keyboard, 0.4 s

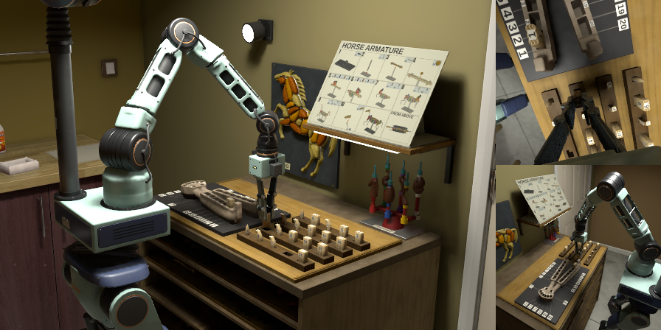R 62 683 1877, 1 100 1, 78 -1 62, 16. Base. Camera 767, 0 27 96, 100 -1 0

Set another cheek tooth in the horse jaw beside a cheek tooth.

> a29 r73 w23 e2 x16
